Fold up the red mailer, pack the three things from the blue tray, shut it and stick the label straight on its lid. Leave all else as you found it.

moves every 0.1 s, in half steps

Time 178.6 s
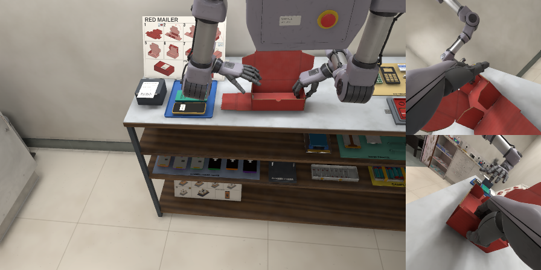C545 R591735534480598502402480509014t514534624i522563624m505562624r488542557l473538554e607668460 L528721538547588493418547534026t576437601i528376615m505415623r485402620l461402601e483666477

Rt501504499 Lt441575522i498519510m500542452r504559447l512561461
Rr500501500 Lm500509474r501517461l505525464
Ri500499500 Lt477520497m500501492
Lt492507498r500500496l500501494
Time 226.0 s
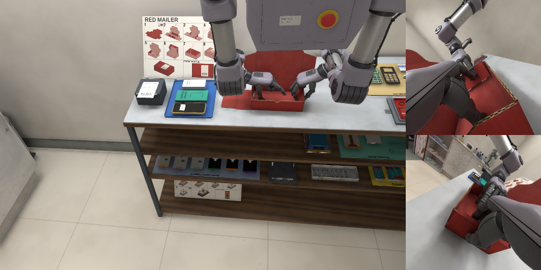C545 R589736535486599503402486517022t514529624i522565625m505566624r488542558l473538553e603667459 L561736540549587492414549513057t516502623i525403626m505457575r489460566l473462560e512668481

Rt501508498m500498499l500501499
Rm500498499r500500499
Rt501506499m500499500l500501499
hold
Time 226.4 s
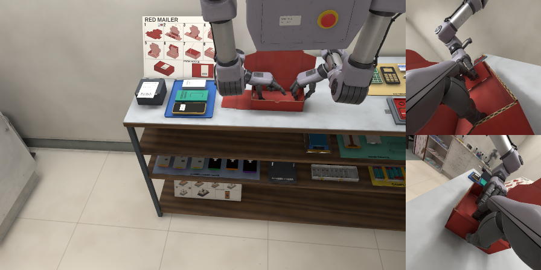C545 R589736535486599503402486517021t514529624i522565625m505565624r488542557l472540552e603667459 L561736540549587492414549513057t516502623i525403626m505457575r489460566l473462560e512668481

Rt501505499
Rt500504499i500501500m500501500l500500501
Rt500503499r500500501l500499501
Rt500502500m500502501r500499502l500499502
Rt501504499i500498499m500500501r500499503l500499502
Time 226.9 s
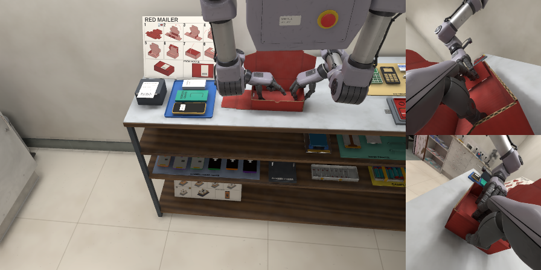C545 R589736535486599503402486517024t513528624i522566625m505567625r488541559l473539553e603667459 L561736540549587492414549513057t516502623i525403626m505457575r489460566l473462560e512668481

Rt501508498i500496499m500498499r500500501l500500501
Rt501509498r500501499l500501499
Rt501509498m500497499r500501498l500501498
Rt501511497i500496499r500501497
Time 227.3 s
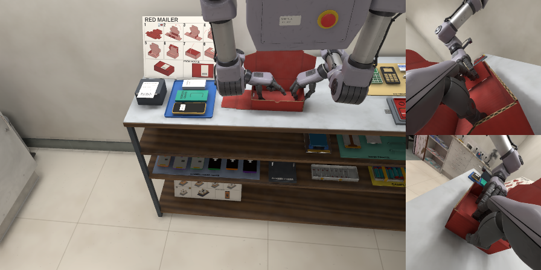C545 R589736535486599503402486517021t513529624i522564624m505565624r488542558l472540553e603667459 L561736540549587492414549513057t516502623i525403626m505457575r489460566l473462560e512668481

Rl500500498
Rt501509498
Rt501507499i500498500
Rm500500499
Rt501506499m500501500
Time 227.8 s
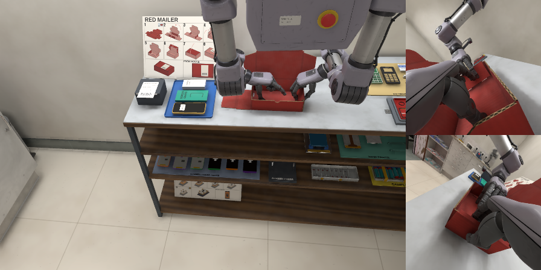C545 R589736535486599503402486517020t513529624i522564625m505565624r488543556l472540551e603667459 L561736540549587492414549513057t516502623i525403626m505457575r489460566l473462560e512668481

Rt501504499i500500499m500502501r500500501l500500501
Rt501503500i500501500m500501501r500499502l500500502
Rt501502499r500499503l500499503
Rt500503499i500499500r500499503
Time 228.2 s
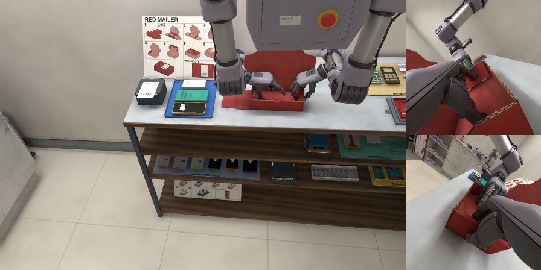C545 R589736535486599503402486517023t513528624i522566625m505566625r488542558l472540552e603667459 L561736540549587492414549513057t516502623i525403626m505457575r489460566l473462560e512668481

Rl500499502
Rt500506499i500498499
Rt501510498i500496499m500497499r500500499l500500499
Rt501511498i500496499r500501498l500501498
Rt501512497i500495499m500497498
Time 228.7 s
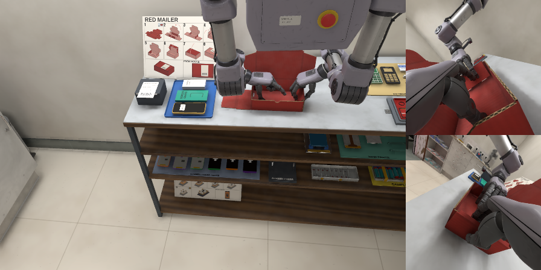C545 R589736535486599503402486517021t513529624i522564624m505565625r488542558l473539553e603667459 L561736540549587492414549513057t516502623i525403626m505457575r489460566l473462560e512668481

Rt501510498i500497499m500498499r500501498l500501498
Rt501508499m500499500 Lt494513497
Rt501506499i500499500m500501501
Rt501505499
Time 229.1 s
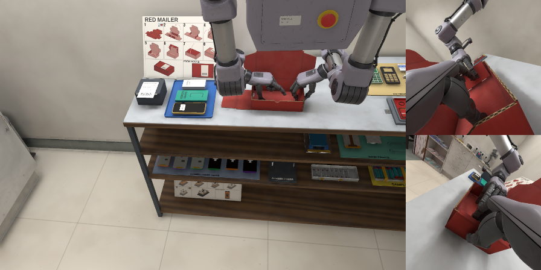C545 R589736535486599503402486517020t513529624i522564624m505565624r488543557l472540552e603667459 L561736540549587492414549513057t515502623i525403626m505457575r489460566l473462560e512668481

Rt501504499i500501500m500502500r500499501l500500501
Rt501503499i500501500r500499502l500499502
Rt501502499r500499503l500499503
Rt501503499i500499500r500499503
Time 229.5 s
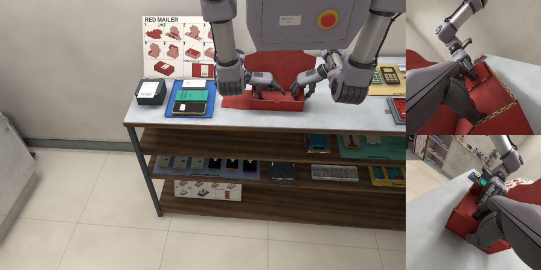C545 R589736535486599503402486517023t513528624i522566625m505567624r488542559l473539554e603667459 L561736540549587492414549513057t515502623i525403626m505457575r489460566l473462560e512668481

Rt501507499i500497500m500498500 Lt495513497
Rt501513497i500495499m500496499r500500499l500500499
Rt502516496i499493498m500494498r500501498l500501498
Rt502514497i500495499m500496499
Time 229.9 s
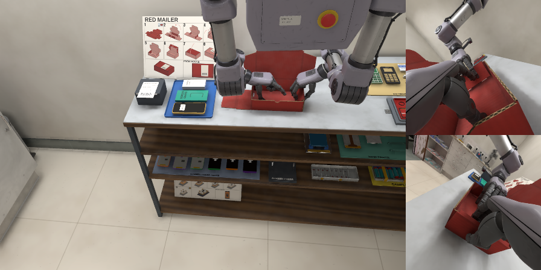C545 R589736535486599503402486517020t513529624i522563624m505564624r488542559l473539554e603667459 L561736540549587492414549513057t515502623i525403626m505457575r489460566l473462560e512668481

Rt501508498i500499500m500501500r500501498l500501498
R496500499500500500500t501505499i500501500m500502501
R498498499501500498500t501507498i500499499m500501500r500499500
Rt502519494i499492497m500494498r500499502l500499501
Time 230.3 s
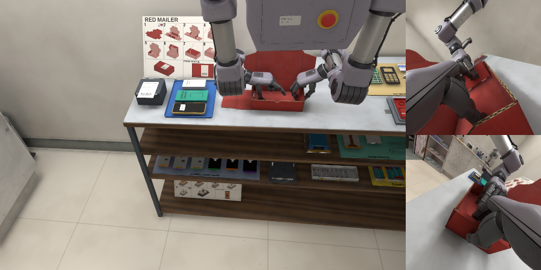C545 R589736534487599503402487517021t513529624i522565625m505565624r488542557l472540552e602667459 L561736540549587492414549513057t515502622i525403626m505457575r489460566l473462560e512668481

Rt504532486i499484494m500487494
Rt506538482i499482494m500485493r500501500
R496498501500500500500r500501498l500501499
R498496499t506537481i499485494m500489495
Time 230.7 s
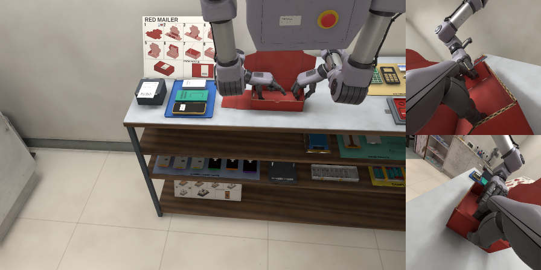C545 R590736534488599503402488517011t513533623i522559623m505559622r488543558l472539552e602667459 L561736540549587492414549513057t515502622i525403626m505457575r489460566l473462560e512668481

R500496500t506537482
R500496500m500489495l500500499
R500496500m500488495
R500496500t507535482i499484493r500500499
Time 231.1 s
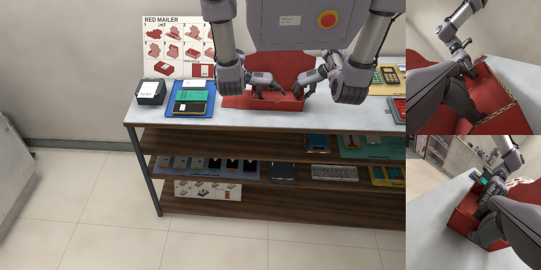C545 R590736534488599503402488517010t512535623i522560624m505560623r488543556l472540551e603667458 L561736540549587492414549513057t515502622i525403626m505457575r489460566l473462560e512668481

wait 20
Lt496513498
hold
hold
hold
hold
hold
hold
hold
hold
Lt495514497
hold
R500496500499500502500
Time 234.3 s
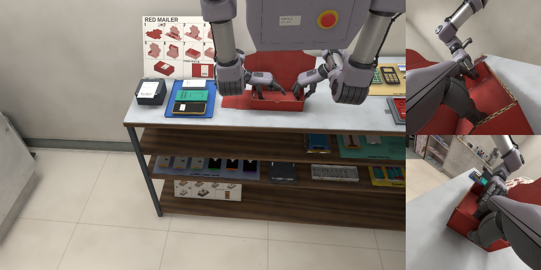C545 R590736534487599503402487517010t513535623i522560624m505560623r488543556l472540551e603667458 L561736540549587492414549513057t516501623i525403626m505457575r489460566l473462560e512668481

R500496500500500506500
R500496500502500509500
R502494499502500509500
R502494499501500511500
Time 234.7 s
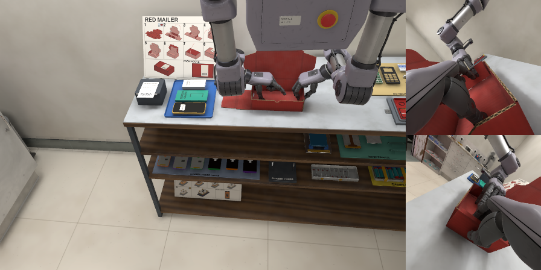C545 R590736534482598504403482517010t513535623i522560624m505560624r488543556l472540551e606668458 L560736540549587492414549513056t516501624i525403626m505457575r489460566l473462560e512668481

R502496499501500511500
R502498499501500511500
R502496499501500511500
R504496499501500511500
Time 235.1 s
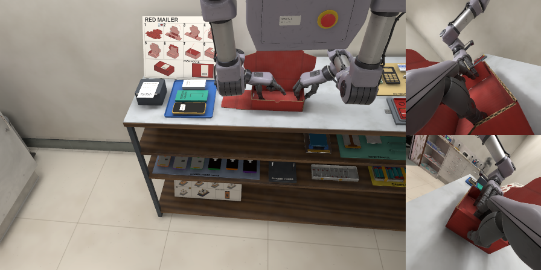C545 R591736534476597505404475516010t513535623i522560624m505560624r488543556l472540551e610668458 L560736540549587492414549513056t516501624i525403626m505457575r489460566l473462560e512668481

R504496499501500511500
R504496499501500511500
R504496499501502513500
R504496499501502513500
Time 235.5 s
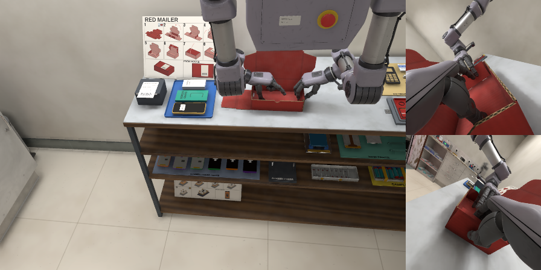C545 R591736534469595506407468516010t513535623i522560624m505560624r488544556l472540551e614668458 L560736540549587492414549513056t516501624i525403626m505457575r489460566l473462560e512668481

R504496499501500511500
R504496499500500508500
Rt508534482i499482492m500487493
R502496499499500504500
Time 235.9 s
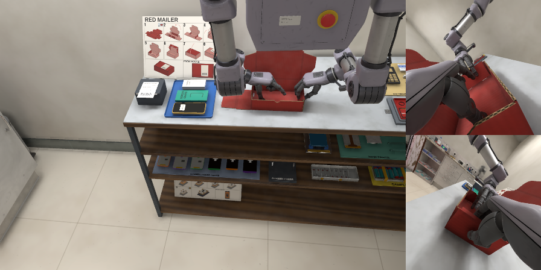C545 R591736534466594507408465516010t513535623i522560624m505560624r488543556l472540551e616668458 L560736540549587492414549513056t516501624i525403626m505457575r489460566l473462560e512668481

hold
hold
hold
hold
hold
hold
hold
hold
hold
hold
hold
hold
hold
hold
hold
hold
hold
hold
Rt507534483
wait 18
Lt494514496
hold
hold
Lt495514497
hold
Rt507533484m500486492
hold
hold
hold
hold
hold
hold
hold
Lt496514497
hold
hold
hold
R500496500497500495500t506528488i499484493m500489494
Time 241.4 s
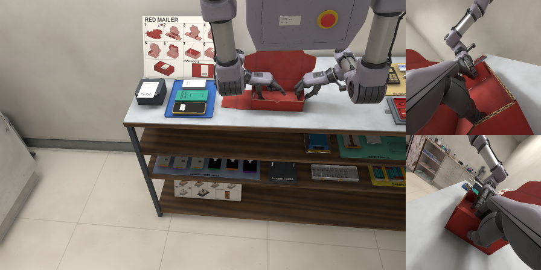C545 R591736534465593507408465515010t513535623i522560624m505560624r488543556l472540551e616668458 L560736540549587492414549513056t516501623i525403626m505457575r489460566l473462560e512668481

R498496499497500487500t506524491i499486494m500491495
R498496499496500482500t505521492i499488495m500492495
R498496499496502482500t505519493i499489495m500493496
R498498499495502486500t504517494i499490496m500494497
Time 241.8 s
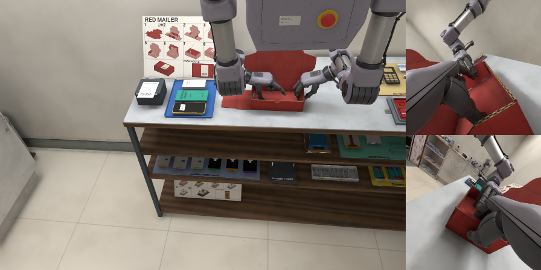C545 R591736534476597505404476516011t513534623i522560624m505560624r488543555l472540551e610668458 L560736540549587492414549513056t516501623i525403626m505457575r489460566l473462560e512668481

R499500498496500491500t504516494m500495497
R497504495t504516495i499491497m500495498
R498510493501500498500t504515495m500496498
R496514491i500492497
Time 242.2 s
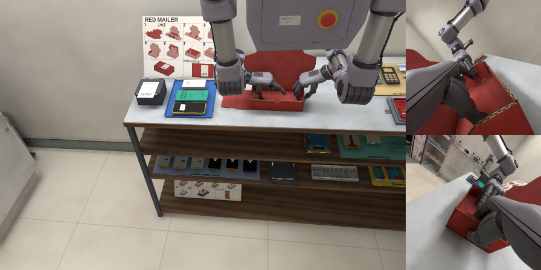C545 R590736534480598504403480517011t513534624i522559624m505560623r488543555l472540551e607668458 L561736541549587492414549513057t516501623i525403626m505457575r489460566l473462560e512668481

R495518488
R495522486 Lt494513497
R494524484t504518494i500496499
R494528484m500497499
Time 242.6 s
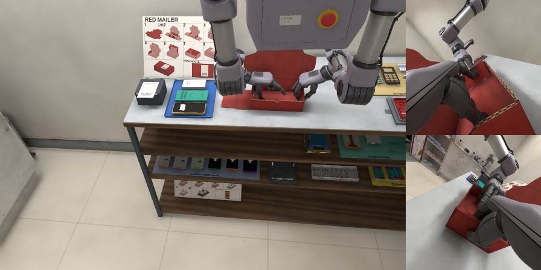C545 R590737534481598506403480517011t513533624i522559623m505560623r488543555l472540551e607668457 L561736541549587492414549513057t517502623i525403626m505457575r489460566l473462560e512668481

R493530481 Lt493513497
R493532481i500496499
hold
Lt492513497
hold
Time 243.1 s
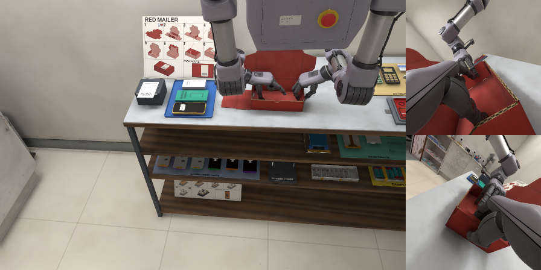C545 R590737534482598507403481516011t514534624i522560624m505560623r488543554l472540551e606668457 L561736541548587492414549513057t517502623i525403626m505457575r489460566l473462560e512668480

R493532481493500502500
hold
Lt491513497
hold
hold
hold
Lt490513496
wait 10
Lt490512497
hold
hold
Lt490512496
hold
hold
hold
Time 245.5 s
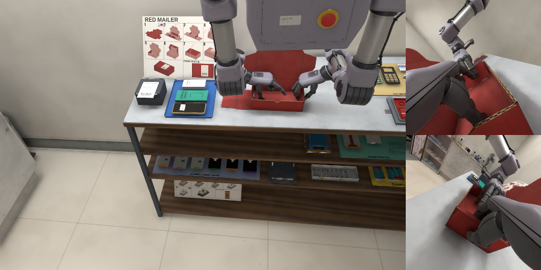C545 R590737534482598507403481516011t514534624i522560624m505560623r488543554l472540551e606668457 L561736540548587492414549512057t515502623i525403626m505457575r489460566l473462560e512668480

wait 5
R494526484
R495520486t504527489i499491497m500492497r500499502
R497514489t506536482i499486495m500488494
R498510491t506536481i499486494m500487494r500500501
R498506493t507537481i499484494m500486494
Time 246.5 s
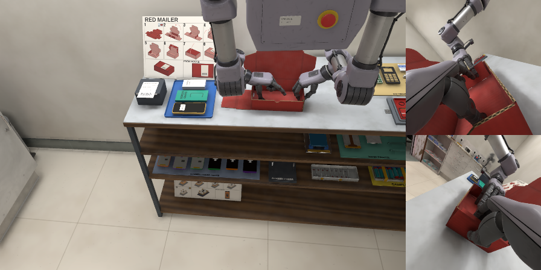C545 R591736534482598505403481516009t513535623i522559624m505559623r488543555l472540551e607668457 L561736540548587492414549512057t514501623i525403626m505457575r489460566l473462560e512669480

R499502496 Lt492513497
Rm500486493
Lt493513497
hold
hold
Lt494513497
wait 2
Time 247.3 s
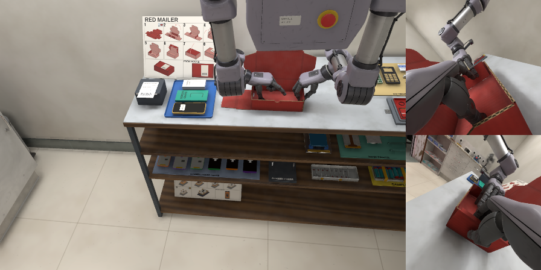C545 R591736534481598504403481517008t513536623i522559624m505559623r488544556l472540551e607668458 L561736540549587492414549513057t515502623i525403626m505457575r489460566l473462560e512668480

Lt494513497
Lt495513497
hold
hold
hold
hold
Lt495513497
hold
hold
hold
hold
Lt495513497
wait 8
Lt495513497
hold
hold
R501500498
R502498499
R504496499499500504500
R507494498500500508500
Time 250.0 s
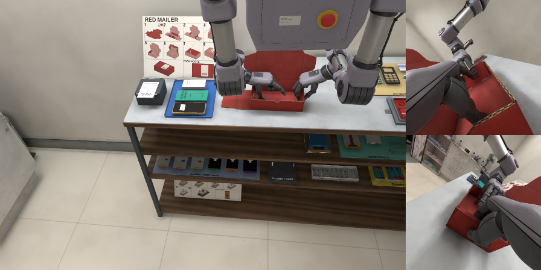C545 R591736534481598504403480517008t513536623i522559624m505559624r488544556l472540551e608668458 L560736540549587492414549513056t515501623i525403626m505457575r489460566l473462560e512668481

R509494498501500511500t508535481i499483492m500485491
R509494498501500511500
R509496498501500511500
R511494499501502511500
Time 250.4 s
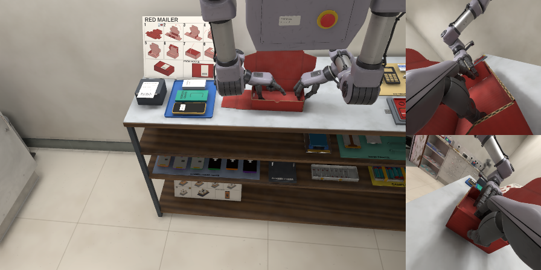C545 R591736534474596505405474516008t513536623i522559624m505559624r488544557l472540551e612668458 L560736540549587492414550513056t515501623i525403626m505457575r489460566l473462560e512668481

R511494499501502511500 Lt496514497
R511494499501500511500
R510494501501500511500
R510494501501502513500
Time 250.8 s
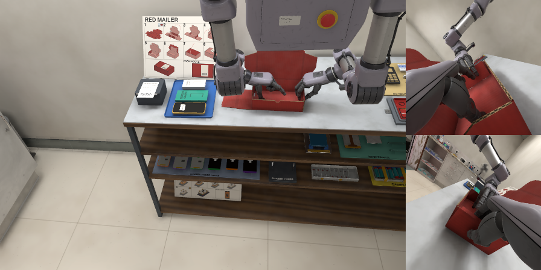C545 R592736534468595506407468515008t514537623i522560624m505560624r488544557l472540551e616668458 L561736540549587492414550513055t515500623i525403626m505457575r489460566l473462560e512668481

R510494501501502513500
R510494501501502513500
Lt497516497
Rt506534482m500483490
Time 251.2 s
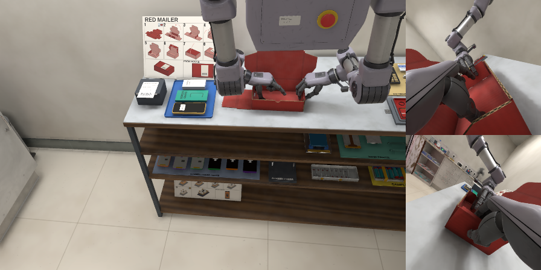C545 R592736534463592508409462515008t514537623i522560625m505560624r488544557l472540551e619668458 L561736540549587492414550513054t515499623i525403626m505457575r489460566l473462560e512668481

R506494500499500504500
Lt498516497
hold
hold
hold
hold
Lt498516497
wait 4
Lt498516497
hold
hold
Lt499516497
Rt506533483
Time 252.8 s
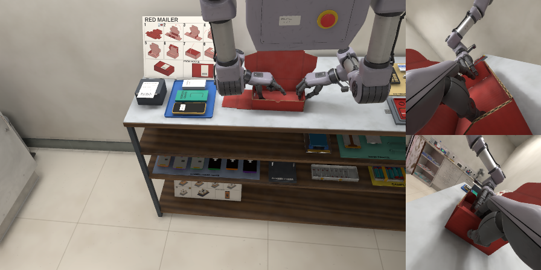C545 R592736534462592507409461515008t514537623i522560625m505560624r488544557l472540551e619668458 L561736541549587492414550514054t516499623i525403626m505457575r489460566l473462560e512668481

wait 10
Ri499481492m500482489
hold
hold
hold
hold
hold
hold
hold
hold
hold
Rt506532484
hold
hold
hold
hold
hold
hold
Lt498516497
hold
hold
hold
hold
hold
hold
hold
hold
Rt505532485i498481491m500481488
hold
hold
hold
hold
hold
hold
hold
R502496499499500496500
R501496498498500491500
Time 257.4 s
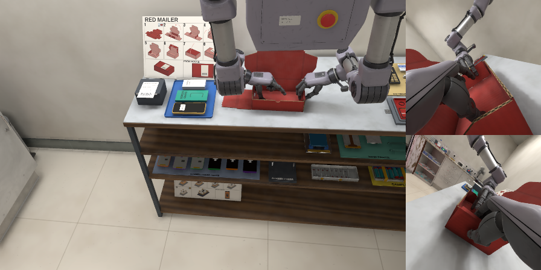C545 R592736534465593507408464515008t513536623i522560625m505560624r488544556l472540551e618668458 L561736541549587492414550514054t516499623i525403626m505457575r489460566l473462560e512668481

R501496498497502489500 Lt498516497
R501498498497502487500
R499498498497500487500
R499498498497500487500
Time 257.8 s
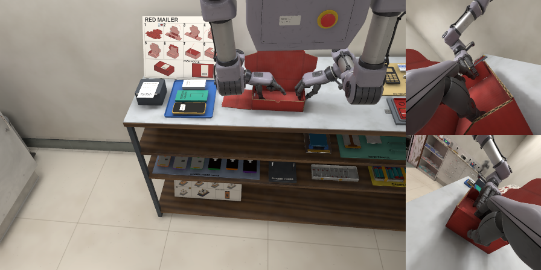C545 R592736534474596506405473516008t513537624i522559624m505559624r488543555l472540551e613668457 L561736541549587492414550514055t516499623i525403626m505457575r489460566l473462560e512668481

R499500498495500486500
R497502495495500486500
R498506493
R496512491
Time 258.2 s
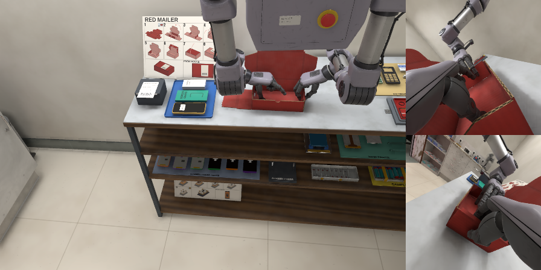C545 R592736534481598504403480517007t513536624i521558624m505558623r488543555l472540551e608668457 L561736541549587492414550513055t517499623i525403626m505457575r489460566l473462560e512668481

R497516489 Lt497516497
R495520486
R494524484t507536480i499485494m500487494
R494528484
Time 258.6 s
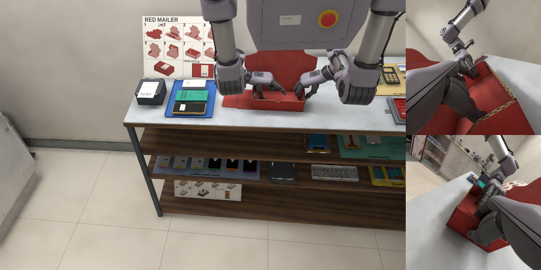C545 R592736534481598506403480517007t513536623i521558624m505558623r488544555l472540551e608668457 L561736541549587492414550513055t517500624i525403626m505457575r489460566l473462560e512668481

R493530481 Lt495515497
R493532481
hold
R491534481 Lt494515496
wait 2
Lt493515497
hold
Lt493514497
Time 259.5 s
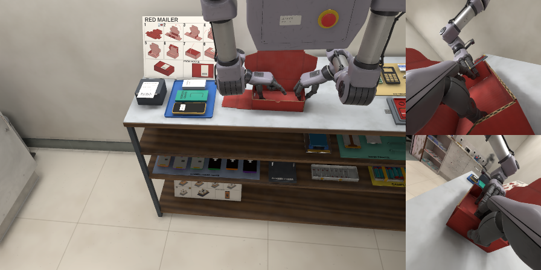C545 R592737534481598507403481516007t513537623i521558624m505558623r488544555l472540551e607668456 L561736541549587492414550513056t517500624i525403626m505457575r489460566l473462560e512668481

hold
Lt493514496
hold
Lt492514496
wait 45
Rt505529485i499488495m500490495
Rt504523490i499492497m500493497
Rt504519493i500494498m500495498
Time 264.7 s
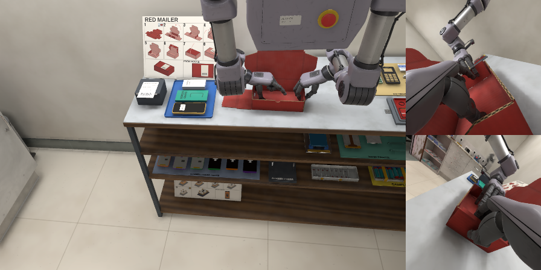C545 R591737534481598506403481516008t513536623i521558624m505558623r488543555l472540551e607668456 L561736541549587492414550513056t516500623i525403626m505457575r489460566l473462560e512668481

Rt503517494i500496499m500497499
Rt503515495i500497499m500498499
R493534480t503513496m500498500
Rt503512496i500497499
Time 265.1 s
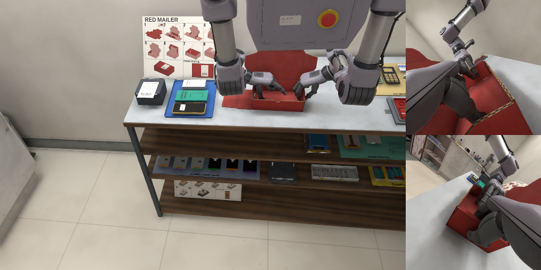C545 R591737534481598507403480516009t514535623i522559624m505559623r488543554l472540551e607668456 L561736541549587492414550513056t516500623i525403626m505457575r489460566l473462560e512668481

Rt502511497i500498500m500499500
hold
Rt502510497
hold
Ri500498499
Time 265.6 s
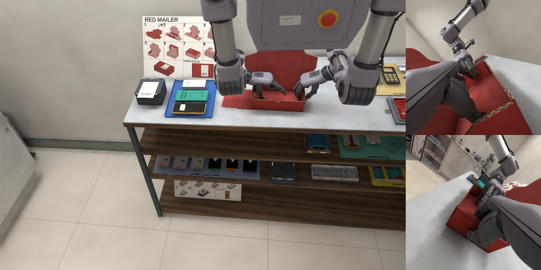C545 R591737534481598507403481516010t514535623i522560624m505560624r488543554l472540551e607668456 L561736541549587492414550513056t516500623i525403626m505457575r489460566l473462560e512668481

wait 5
Rt502509498m500499500
hold
hold
hold
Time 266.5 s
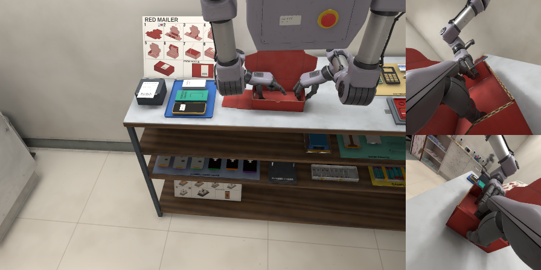C545 R591737534481598507403481516011t514534624i522560624m505560624r488543554l472540551e607668456 L561736541549587492414550513056t516500623i525403626m505457575r489460566l473462560e512668481

Lt493514497
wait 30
R493528481t503519493i499493498m500494497r500499503l500500501 L498516493
R494522484t505532485i499486495m500488494 L496518491
R495516488t506537480i499484493m500486492r500499502 L496520491
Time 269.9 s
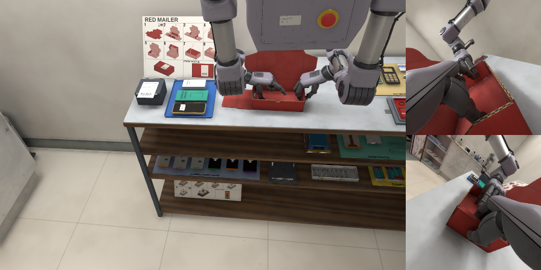C545 R592737534482598506403481516006t514536623i521557624m505557623r488543555l472540552e607668456 L561736540549587492414550513055t515500623i525403626m505457575r489460566l473462560e512668481

R496510491t506537480i499484493m500486493 L496522491
R498504493r500500501l500500499 L498522491
R499500496 L500522492
R501498498t507536480 Lt495517497
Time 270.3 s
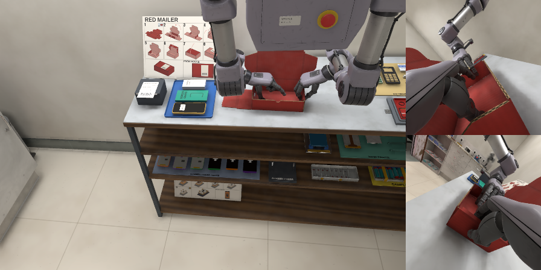C545 R592736534482598505403481516004t513538623i521556624m505556623r488544556l472540551e608668457 L560737540548587492414549513053t514498623i525403626m505457575r489460566l473462560e512669480

R502496499m500487493
R504496499498500506500r500499500 Lt496517497
R504494499499500510500i499485493
R507494498499500510500 Lt497518497
